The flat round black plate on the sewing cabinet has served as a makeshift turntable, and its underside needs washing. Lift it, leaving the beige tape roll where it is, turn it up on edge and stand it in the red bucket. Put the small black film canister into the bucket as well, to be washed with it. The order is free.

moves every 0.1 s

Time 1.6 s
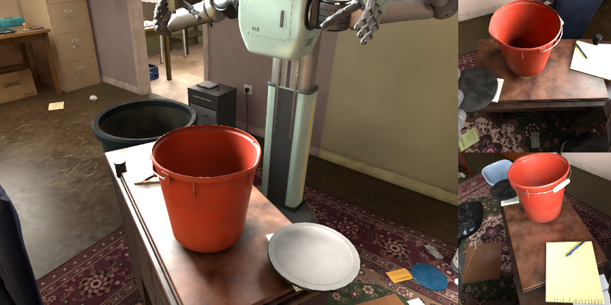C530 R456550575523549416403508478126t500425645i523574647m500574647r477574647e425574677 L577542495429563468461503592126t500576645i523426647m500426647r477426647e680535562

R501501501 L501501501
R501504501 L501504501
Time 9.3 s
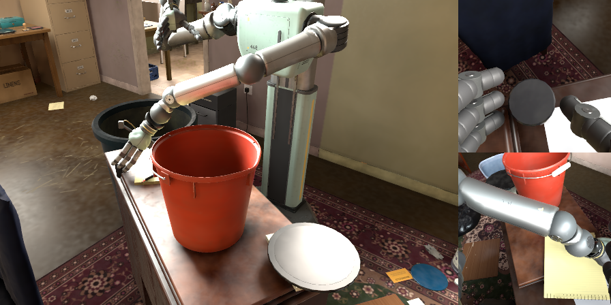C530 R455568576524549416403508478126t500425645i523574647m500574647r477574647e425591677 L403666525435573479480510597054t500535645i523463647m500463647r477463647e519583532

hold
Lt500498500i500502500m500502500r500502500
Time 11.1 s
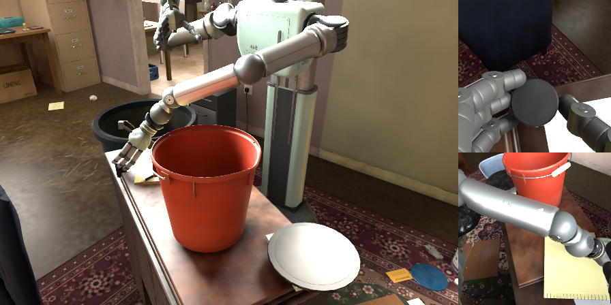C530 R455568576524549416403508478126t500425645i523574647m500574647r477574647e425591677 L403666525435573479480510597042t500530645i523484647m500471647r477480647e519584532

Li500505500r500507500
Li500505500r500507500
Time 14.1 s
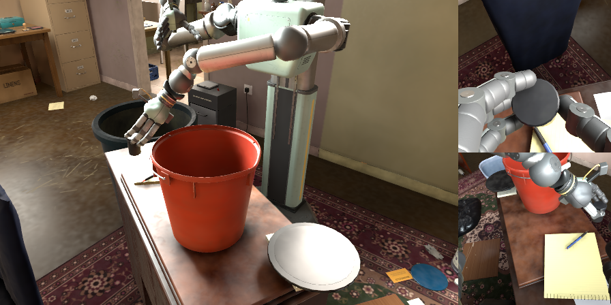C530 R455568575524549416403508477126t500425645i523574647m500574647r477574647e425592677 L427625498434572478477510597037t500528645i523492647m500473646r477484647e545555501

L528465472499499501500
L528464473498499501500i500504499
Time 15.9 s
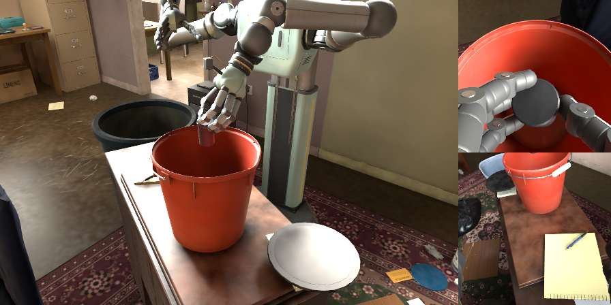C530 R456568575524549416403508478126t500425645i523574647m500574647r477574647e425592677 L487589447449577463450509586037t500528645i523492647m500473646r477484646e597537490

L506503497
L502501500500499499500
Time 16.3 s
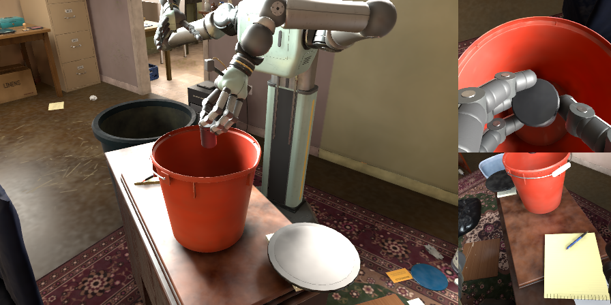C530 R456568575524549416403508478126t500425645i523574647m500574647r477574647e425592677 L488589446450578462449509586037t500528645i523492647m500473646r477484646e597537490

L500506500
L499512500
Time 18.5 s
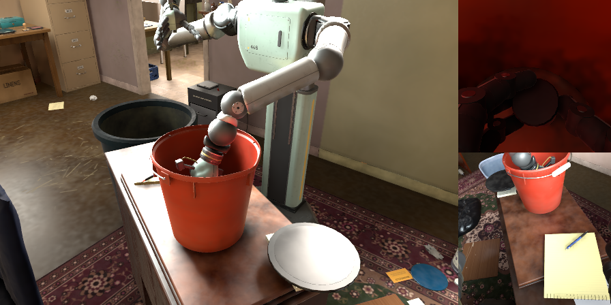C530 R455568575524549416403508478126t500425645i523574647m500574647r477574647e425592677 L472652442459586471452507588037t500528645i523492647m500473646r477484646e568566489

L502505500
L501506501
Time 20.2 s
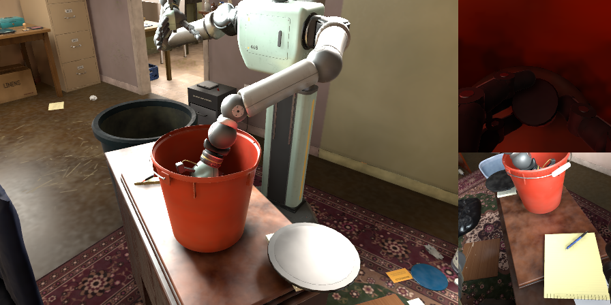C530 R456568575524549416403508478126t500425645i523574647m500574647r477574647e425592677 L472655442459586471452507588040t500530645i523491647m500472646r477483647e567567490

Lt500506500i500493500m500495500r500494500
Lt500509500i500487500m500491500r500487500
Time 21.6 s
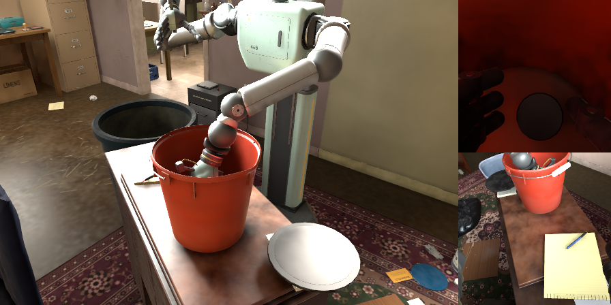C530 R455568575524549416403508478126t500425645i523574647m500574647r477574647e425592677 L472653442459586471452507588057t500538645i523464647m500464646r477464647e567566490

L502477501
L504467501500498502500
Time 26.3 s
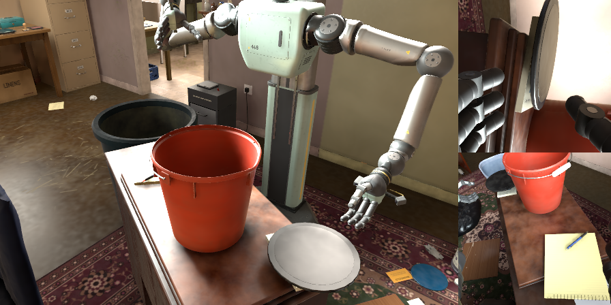C530 R456568575523549416403508478126t500425645i523574647m500574647r477574647e425592677 L586657441430526433481404482057t500538645i523464647m500464646r477464647e659572515

L500501500499500501500i500501500
L498502498498500502500t500496500i500504500m500504500r500504500
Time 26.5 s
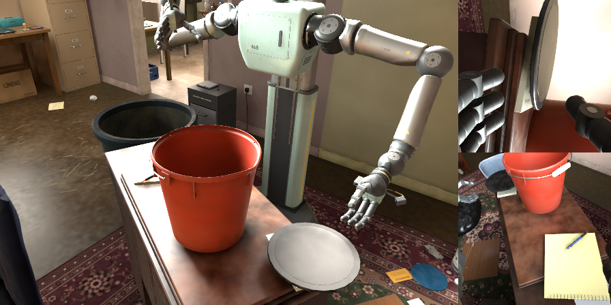C530 R456567575523549416403508478126t500425645i523574647m500574647r477574647e425592677 L586657441430526433481403482057t500538645i523464647m500464646r477464647e658573515

L495504496497500503500t500493500i500508500m500507500r500507500
L491507491495501505500t500490500i500510500m500510500r500510500e485519488
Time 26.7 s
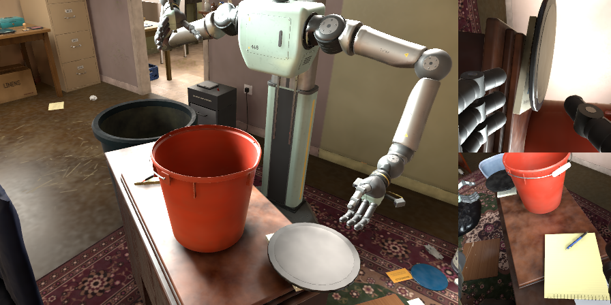C530 R456567575523549416403508478126t500425645i523574647m500574647r477574647e425592677 L585657440430523433483403484052t500536645i523467647m500467647r477467647e657575514

L486509487492501508500t500488500i500512500m500511500r500512500
L483508484491501509500t500489500i500506500m500510500r500505500
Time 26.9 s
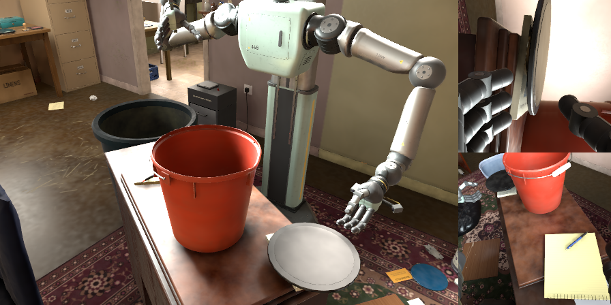C530 R456567575523549416403508478126t500425645i523574647m500574647r477574647e425592677 L582659437428515433489401490039t500530645i523474647m500473647r477473647e651582510

L483509485493501507500t500495500i500506500m500505500r500505500
L483506485496500504500t500498500i500501500m500501500r500501500
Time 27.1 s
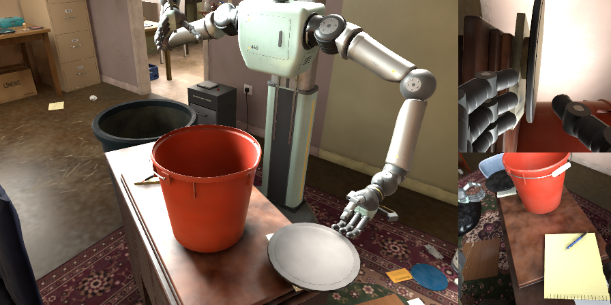C530 R456568575523549416403508478126t500425645i523574647m500574647r477574647e425592677 L579661433427507433495400495029t500525645i523477647m500478647r477476647e646590508

L483504485498499502500t500497499i500504499m500501500r500503500
L484502485t500498500i500502500r500501500
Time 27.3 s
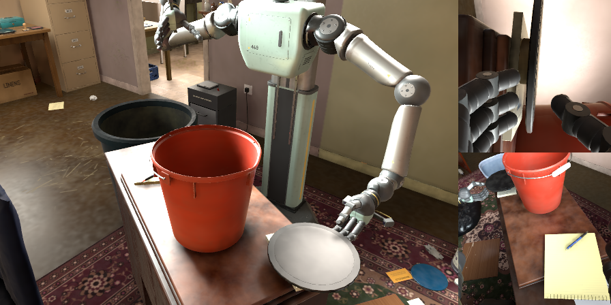C530 R456567575523549416403508478126t500425645i523574647m500574647r477574647e425592677 L575662430427505432496400496029t500524645i523478647m500478647r477477647e642593506

L486502487499500500500i500502500
L490502490t500494498i500503499m500503499r500503499
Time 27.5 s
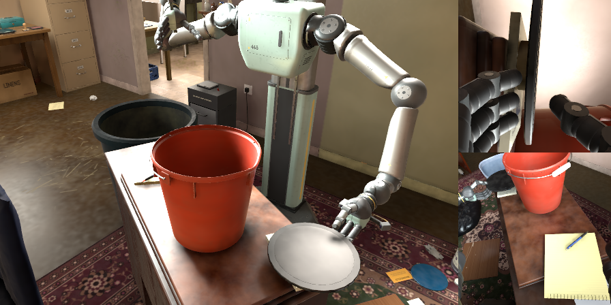C530 R456568575523549416403508478126t500425645i523574647m500574647r477574647e425592677 L572662426427505432496400497027t500523645i523480647m500478647r477478647e640595506

L494501495t500499500i500501500m500501500r500501500
L498500498i500499500r500501500
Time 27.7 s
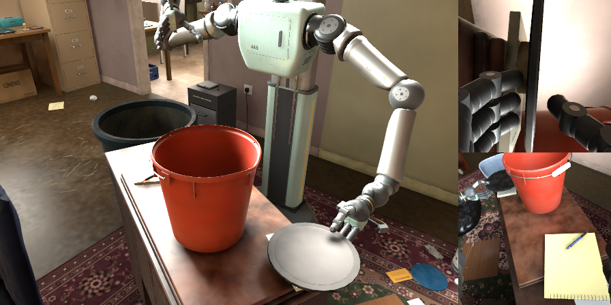C530 R456568575523549416403508478126t500425645i523574647m500574647r477574647e425592677 L570662425427505432496400497023t500521644i523481646m500480646r477479646e639595505

hold
Li500499500
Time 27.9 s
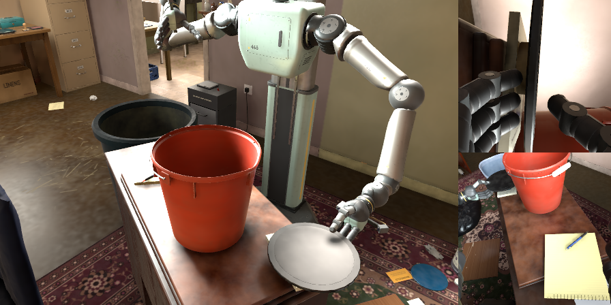C530 R456568575523549416403508478126t500425645i523574647m500574647r477574647e425592677 L570662425427505432496400497025t500522645i523480647m500479646r477479646e639595505

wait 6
L499501499t500497500i500503500m500503500r500503500
L497502497t500496500i500505500m500505500r500505500
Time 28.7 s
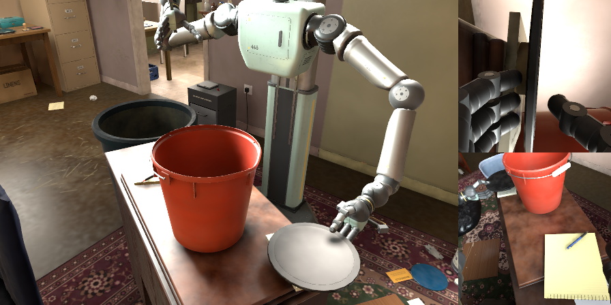C530 R456567575523549416403508478126t500425645i523574647m500574647r477574647e425592677 L570662425427505432496400497025t500522645i523480647m500479646r477479646e639595505

L497502498t500496500i500505500
L499500500t500496500i500505500m500505500r500505500
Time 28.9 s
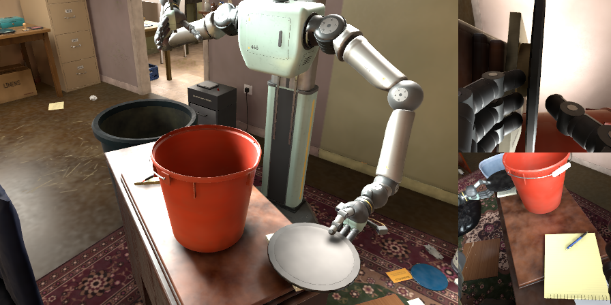C530 R456568575523549416403508478126t500425645i523574647m500574647r477574647e425592677 L569663424427505432496400497018t500519645i523483647m500483647r477483646e638596505

L500497501t500496500i500505500m500505500r500505500
L500493501t500496500i500505500m500505500r500505500
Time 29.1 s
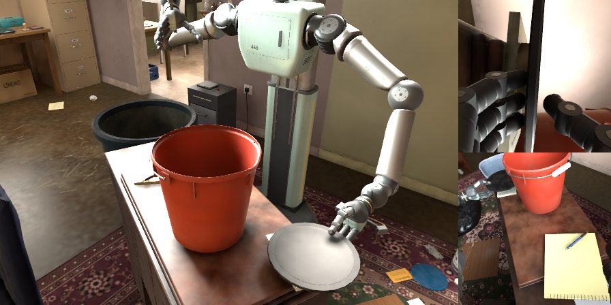C530 R456568575523549416403508478126t500425645i523574647m500574647r477574647e425592677 L569662424427505432496400497014t500517645i523486647m500485647r477485647e638596505

L500486499t500496500i500505500m500505500r500505500
L499478496499500499500t500496500i500505500m500505500r500505500
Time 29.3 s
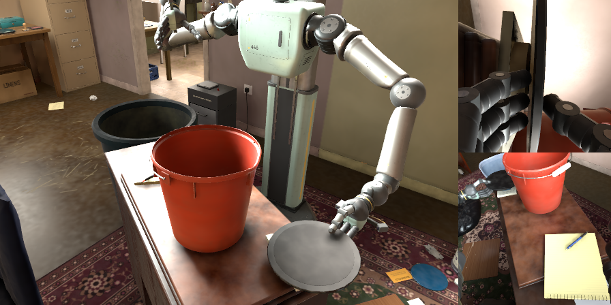C530 R456567575523549416403508478126t500425645i523574647m500574647r477574647e425592677 L569661424427505432496400497010t500515645i523488647m500488647r477488647e640593505

L495470489497501497500t500496500i500506500m500505500r500505500
L492466483495501495500t500501500i500501500m500502500r500502500
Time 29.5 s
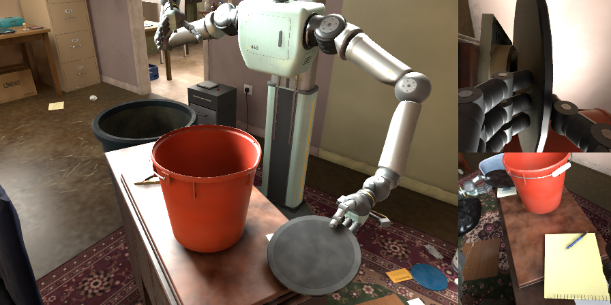C530 R456567575523549416403508478126t500425645i523574647m500574647r477574647e425592677 L568655422427505432495400498007t500514645i523490647m500490647r477490647e642588505

L489461477493502493500t500493497i500504498m500503499r500503499
L486459473491503491500t500485493i500506497m500506497r500506497e504476496
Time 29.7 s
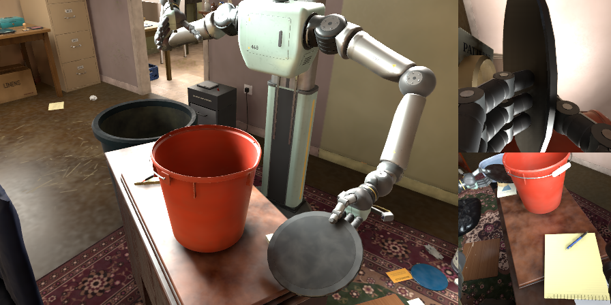C530 R456568575523549416403508478126t500425645i523574647m500574647r477574647e425592677 L565644416426505433489401505007t500516646i523491647m500491647r477491647e644584504

L484458472491502491500t500479490i500509496m500508496r500508496
L482456472492502490500i500509496m500508496r500508496
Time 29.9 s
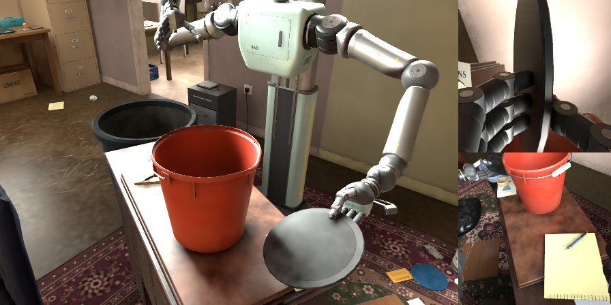C530 R456568575523549416403508478126t500425645i523574647m500574647r477574647e425592677 L561635410425505434483402512004t500513644i523491647m500491646r477491646e644579503

L483456476492503489500i500510496m500509496r500509496
L482453478492503490500m500510496r500511496
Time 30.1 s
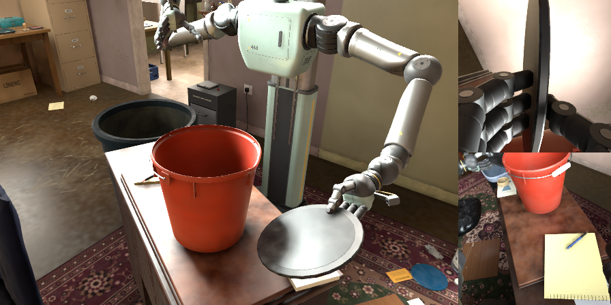C530 R456568575523549416403508478126t500425645i523574647m500574647r477574647e425592677 L558627405425507435477404517003t500512644i523491647m500491647r477490646e645575503

L480453481494503490500
L479452484494503489500i500511495
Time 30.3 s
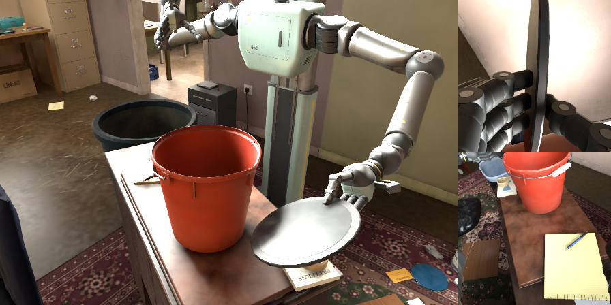C530 R456567575523549416403508478126t500425645i523574647m500574647r477574647e425592677 L554617401423509436470407523003t500511644i523491647m500491647r477491647e645572503

L478451488494503488500
L476452492494503487500
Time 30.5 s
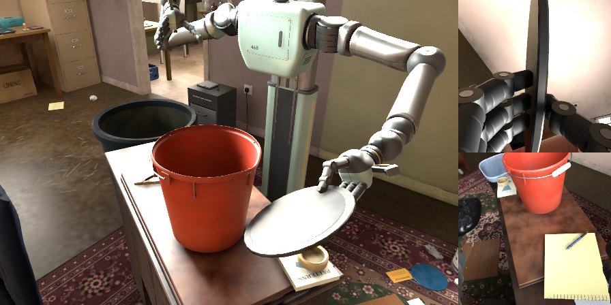C530 R456568575523549416403508478126t500425645i523574647m500574647r477574647e425592677 L548603397423514438461413530003t500512644i523491647m500491647r477491647e645569502

L475452497495504487500
Re499496500 L474452502495504486500e490480493
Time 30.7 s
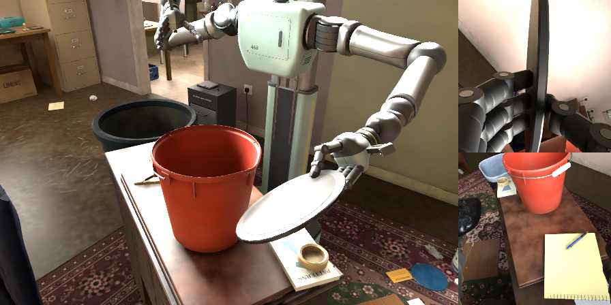C530 R456568575523549416403508478126t500425645i523574647m500574647r477574647e425592677 L543593396422518440454419535003t500512644i523491647m500491647r477491647e644566501

L472454508495504485500
L471454514495505485500
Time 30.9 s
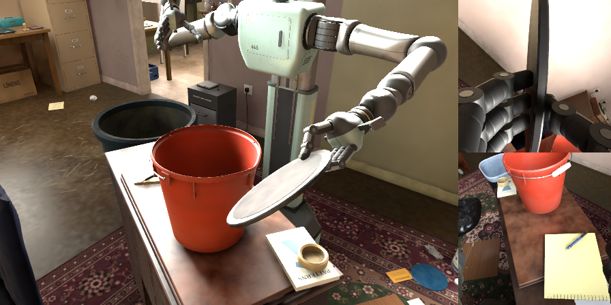C530 R456567575523549416403508478126t500425645i523574647m500574647r477574647e425592677 L537582398423524441446426540003t500511644i523491647m500491647r477491647e642561500

L470459522496505484500
L470463528495505484500
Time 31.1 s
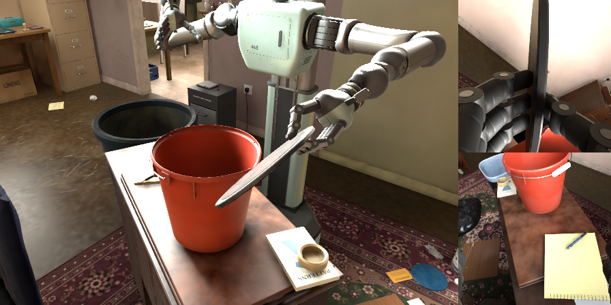C530 R456568575523549416403508478126t500425645i523574647m500574647r477574647e425592677 L530573402424532443439434545003t500511644i523491647m500491647r477491647e639557498

L470468533495505483500
L471474538495504483500
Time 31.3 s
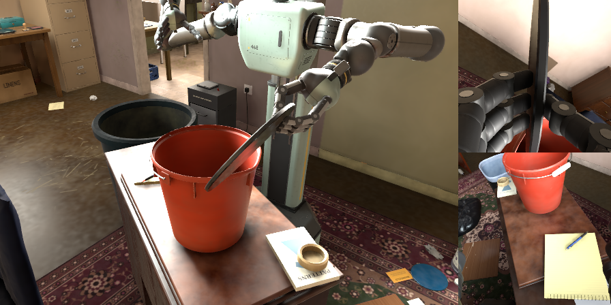C530 R456568575523549416403508478126t500425645i523574647m500574647r477574647e425592677 L524566409426539444433444550003t500511644i523491647m500491647r477491647e635553497

L471479543494504483500
L472485545494504483500e478473495
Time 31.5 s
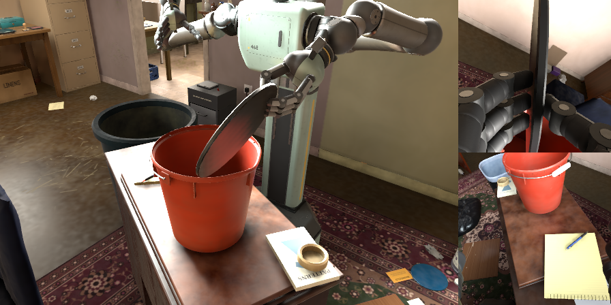C530 R456568575523549416403508478126t500425645i523574647m500574647r477574647e425592677 L518562419430545444428456554003t500511644i523491647m500491647r477491647e632548496

L472488548494504483500e475470496
L474493550494504483500t500484493r500511495e471471496
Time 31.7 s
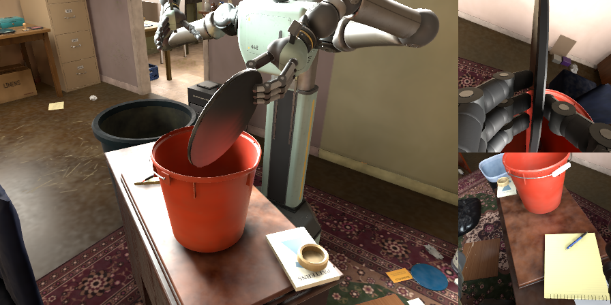C530 R456568575523549416403508478126t500425645i523574647m500574647r477574647e425592677 L512559429435551444425469558003t500511644i523491647m500491647r477491647e627542495

L475498550494503484500e470473497
L476501551493503484500e466471499
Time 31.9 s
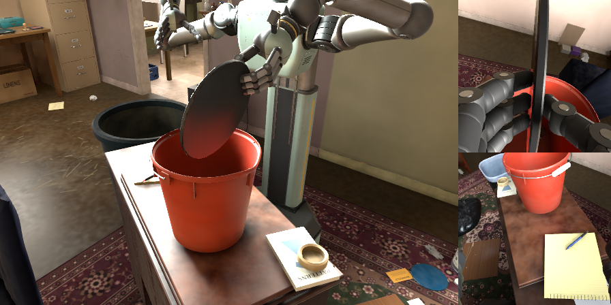C530 R456567575523549416403508478126t500425645i523574647m500574647r477574647e425592677 L507559440440556443423481561003t500511644i523491647m500491647r477491647e621536494

L479503546493503485500
L483504540494502487500
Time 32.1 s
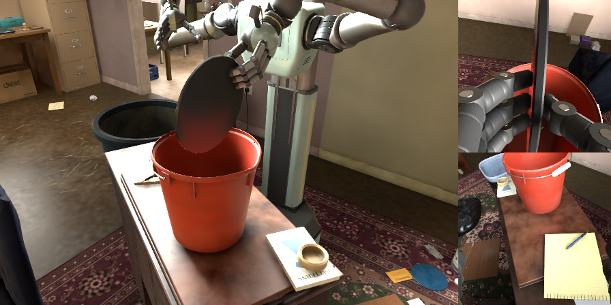C530 R456568575523549416403508478126t500425645i523574647m500574647r477574647e425592677 L503559448444559441423491563003t500511644i523491647m500491647r477491647e614531494

L489503528496501491500e475478504
L494502517498500495500e484483505
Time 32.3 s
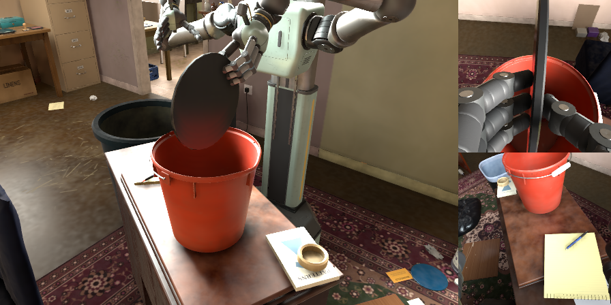C530 R455568575524549416403508478126t500425645i523574647m500574647r477574647e425592677 L500560456450561439423502564003t500511644i523491647m500491647r477491647e608526495

Le492491503
L501502502
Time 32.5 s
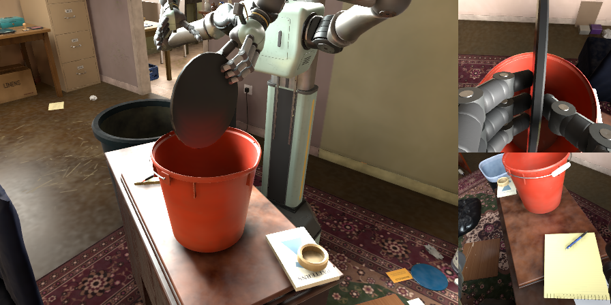C530 R455568575524549416403508478126t500425645i523574647m500574647r477574647e425592677 L499560458451561438423504564003t500511644i523491647m500491647r477491647e607524496

hold
hold
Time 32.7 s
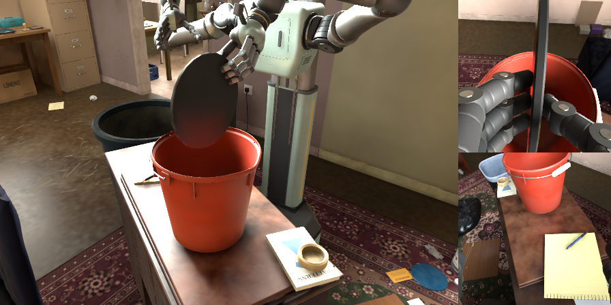C530 R456568575524549416403508478126t500425645i523574647m500574647r477574647e425592677 L499561458451561438423503564003t500511644i523491647m500491647r477491647e606524496

L500504500501500500500
L499509499502500499500
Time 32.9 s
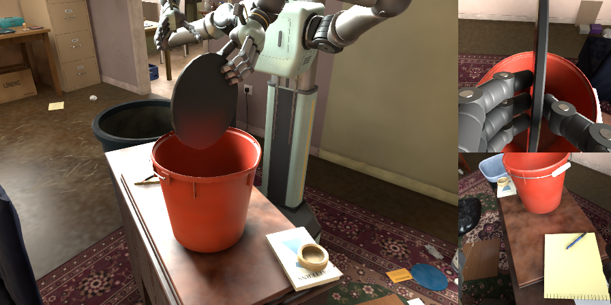C530 R456568575523549416403508478126t500425645i523574647m500574647r477574647e425592677 L499561458451562439423503564003t500511644i523491647m500491647r477491647e606524496

L498517498504500498500
L496524497506500497500
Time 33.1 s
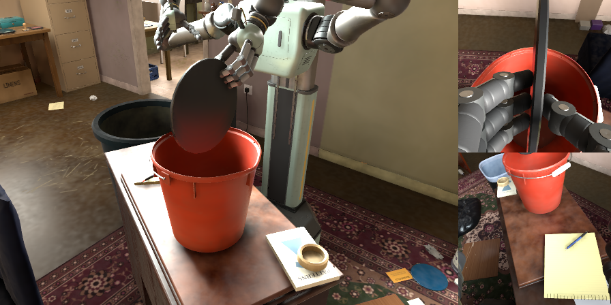C530 R456568575523549416403508478126t500425645i523574647m500574647r477574647e425592677 L498565458452565441423502564003t500511644i523491647m500491647r477491647e605525495

L495532496508500496500
L495537495509499495500
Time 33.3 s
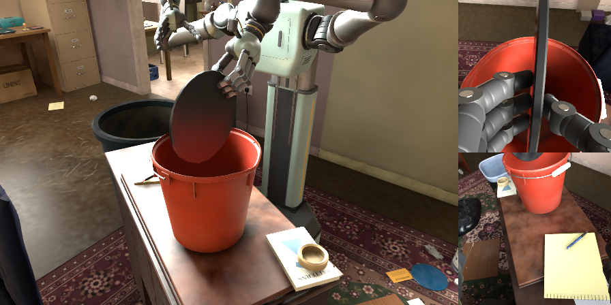C530 R456568575523549416403508478126t500425645i523574647m500574647r477574647e425592677 L497571457454570445423501564003t500511644i523491647m500491647r477491647e602527494

L496540494509499494500
L497540495508500494500
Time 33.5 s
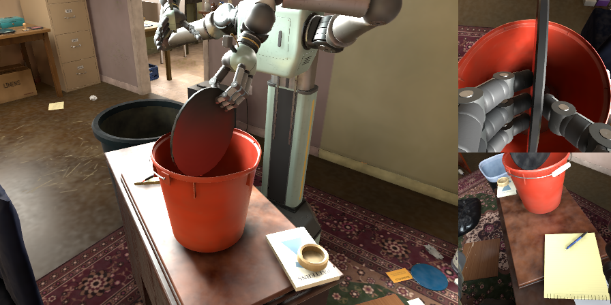C530 R456568575523549416403508478126t500425645i523574647m500574647r477574647e425592677 L495580456458576449423500564003t500511644i523491647m500491647r477491647e599530492

L497539495508500494500e482507496
L497539494508500494500
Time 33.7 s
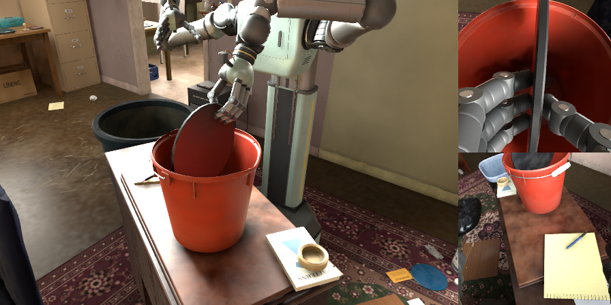C530 R456568575523549416403508478126t500425645i523574647m500574647r477574647e425592677 L494589454462581454423500564003t500511644i523491647m500491647r477491647e595532491

L497539494508500493500
L497539494508500493500
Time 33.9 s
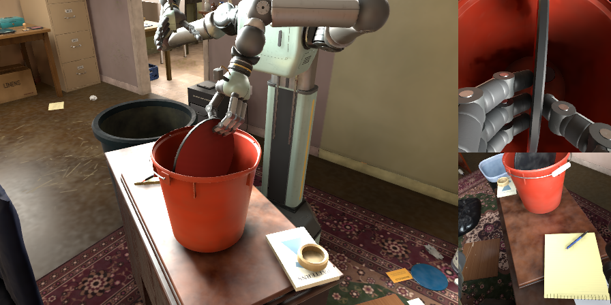C530 R456568575523549416403508478126t500425645i523574647m500574647r477574647e426592677 L493598453467585460423500564003t500511644i523491647m500491647r477491647e590534490

L497533495507500495500t500485493m500511495
L498527496505500496500
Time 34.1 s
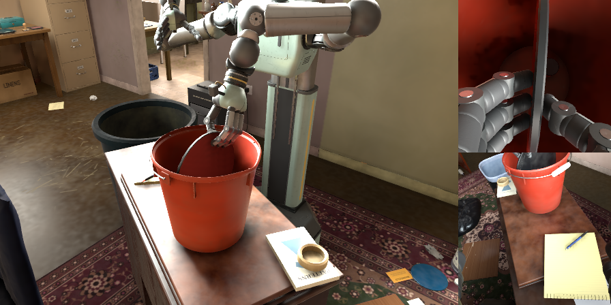C530 R455568575523549416403508478126t500425645i523574647m500574647r477574647e426592677 L492606452470589465423499564003t500511644i523491647m500491647r477491647e586537490

L500519498503500497500
L500512499502500498500
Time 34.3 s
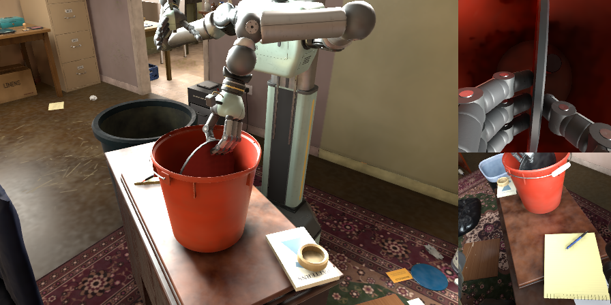C530 R455568575523549416403508478126t500425645i523574647m500574647r477574647e426592677 L492610451473591467423500564003t500511644i523491647m500491647r477491647e583539490

L501505500
hold
